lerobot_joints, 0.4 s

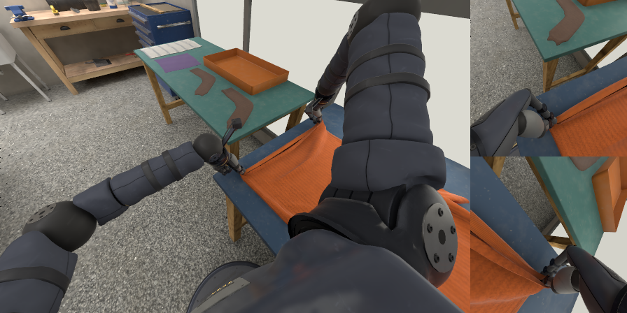R joints -51 137 -33 74 -6 18 125, 401 -724 829, -43 -43 -80, 90 -9 -44, 0, tips 14 42 125, 23 49 125, 7 52 126, -10 43 56, -22 42 51. L joints 70 -8 -86 86 60 -71 105, 383 -261 830, -47 -46 -75, -87 8 49, 0, tips 12 -44 123, 22 -43 123, 7 -55 126, -10 -43 56, -22 -42 51. Torso joints 616. Base. Head -35 50. Camera 113 -45 1323, 53 -37 -77, -57 -82 0
{"right_j1.pos": -51.5, "right_j2.pos": 136.9, "right_j3.pos": -32.5, "right_j4.pos": 73.9, "right_j5.pos": -6.2, "right_j6.pos": 17.6, "right_j7.pos": 125.1, "right_grip.pos": 0, "right_thumb_x.pos": 13.6, "right_thumb_y.pos": 42.1, "right_thumb_z.pos": 124.5, "right_index_x.pos": 23.4, "right_index_y.pos": 48.9, "right_index_z.pos": 125.3, "right_middle_x.pos": 6.8, "right_middle_y.pos": 52.1, "right_middle_z.pos": 126.1, "right_ring_x.pos": -10.1, "right_ring_y.pos": 43.5, "right_ring_z.pos": 55.7, "right_little_x.pos": -21.9, "right_little_y.pos": 42.1, "right_little_z.pos": 50.6, "left_j1.pos": 69.5, "left_j2.pos": -7.9, "left_j3.pos": -86.3, "left_j4.pos": 85.7, "left_j5.pos": 59.6, "left_j6.pos": -70.6, "left_j7.pos": 104.9, "left_grip.pos": 0, "left_thumb_x.pos": 12.4, "left_thumb_y.pos": -44.3, "left_thumb_z.pos": 123.3, "left_index_x.pos": 21.7, "left_index_y.pos": -43.4, "left_index_z.pos": 123.2, "left_middle_x.pos": 7.3, "left_middle_y.pos": -54.9, "left_middle_z.pos": 125.9, "left_ring_x.pos": -10.4, "left_ring_y.pos": -42.6, "left_ring_z.pos": 55.9, "left_little_x.pos": -21.9, "left_little_y.pos": -41.8, "left_little_z.pos": 50.6, "t1.pos": 615.5, "forward.pos": 0.0, "left.pos": 0.0, "turn_left.pos": 0.0, "pan.pos": -35.0, "tilt.pos": 50.0}

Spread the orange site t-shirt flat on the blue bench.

{"right_j1.pos": -60.9, "right_j2.pos": 139.8, "right_j3.pos": -28.0, "right_j4.pos": 63.3, "right_j5.pos": -16.0, "right_j6.pos": 33.2, "right_j7.pos": 130.5, "right_grip.pos": 0, "right_thumb_x.pos": 19.1, "right_thumb_y.pos": 76.6, "right_thumb_z.pos": 106.3, "right_index_x.pos": 18.5, "right_index_y.pos": 32.8, "right_index_z.pos": 117.3, "right_middle_x.pos": 4.2, "right_middle_y.pos": 34.3, "right_middle_z.pos": 115.9, "right_ring_x.pos": -10.2, "right_ring_y.pos": 43.7, "right_ring_z.pos": 55.6, "right_little_x.pos": -21.3, "right_little_y.pos": 41.4, "right_little_z.pos": 51.0, "left_j1.pos": 70.8, "left_j2.pos": -8.4, "left_j3.pos": -85.8, "left_j4.pos": 78.4, "left_j5.pos": 73.1, "left_j6.pos": -69.2, "left_j7.pos": 101.0, "left_grip.pos": 0, "left_thumb_x.pos": 19.4, "left_thumb_y.pos": -74.5, "left_thumb_z.pos": 107.3, "left_index_x.pos": 18.4, "left_index_y.pos": -31.8, "left_index_z.pos": 117.6, "left_middle_x.pos": 5.2, "left_middle_y.pos": -37.3, "left_middle_z.pos": 116.6, "left_ring_x.pos": -10.6, "left_ring_y.pos": -42.8, "left_ring_z.pos": 55.8, "left_little_x.pos": -21.4, "left_little_y.pos": -41.7, "left_little_z.pos": 50.5, "t1.pos": 616.6, "forward.pos": 0.1, "left.pos": 0.0, "turn_left.pos": 0.0, "pan.pos": -35.0, "tilt.pos": 50.0}
